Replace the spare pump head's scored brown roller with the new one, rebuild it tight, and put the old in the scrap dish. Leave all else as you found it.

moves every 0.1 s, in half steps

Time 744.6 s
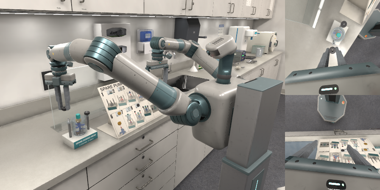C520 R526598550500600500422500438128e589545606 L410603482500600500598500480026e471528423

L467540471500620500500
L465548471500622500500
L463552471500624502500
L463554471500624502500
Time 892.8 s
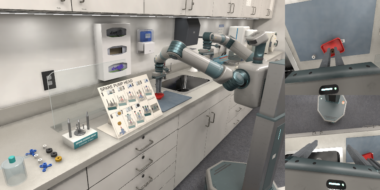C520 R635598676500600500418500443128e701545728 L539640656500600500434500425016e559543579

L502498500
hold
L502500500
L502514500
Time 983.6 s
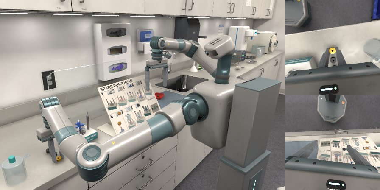C520 R526598553500600500420500439128e590545607 L408652451500600500433500425026e464610393

hold
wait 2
L504470500
L504440500
L504408500
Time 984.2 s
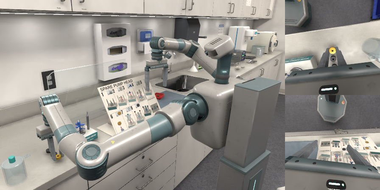C520 R526598553500600500420500439128e590545607 L408648451500600500434500425026e464609393

L504390500
L504382504
L507382512500494498500
L511392526500470500500
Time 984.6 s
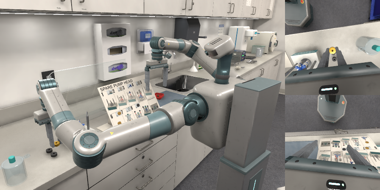C520 R526598553500600500420500439128e590545607 L408632452500600500434500425026e461599395

L516406539498440500500
L523420557500410500500
L525430573500392500500
L530438583502382500500
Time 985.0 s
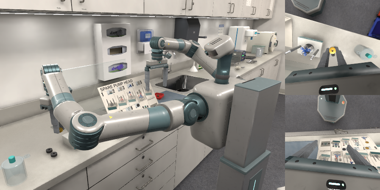C520 R526598553500600500420500439128e590545607 L411618461500600499475499403026e460584398

L530440587502378500500e490400545
L532442589502376500500e492406548
L532442589502376500500e493410554
L532442589502376500500
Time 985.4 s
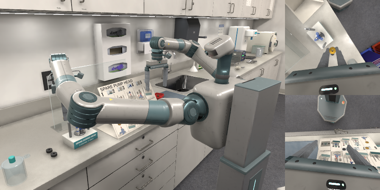C520 R526598553500600500420500439128e590545607 L415610473500600499533499406026e458568405

L532444589502376500500
L530446587502376502500
L530458583500378502500
L525486571500396502500
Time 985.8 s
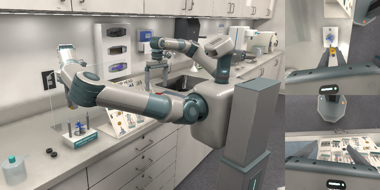C520 R526598553500600500420500439128e590545607 L419602488500600499588500453026e459554414

L521522559502418500500e494476538
L514560537502448500500e487510519
L509584520e484534503
L506588506
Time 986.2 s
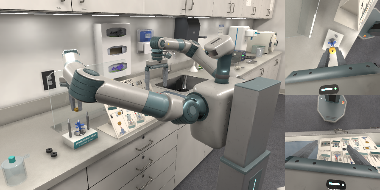C520 R526598553500600500420500439128e590545607 L421611494500600499598500481026e458552418

L504574502
L504548500
hold
L504506500
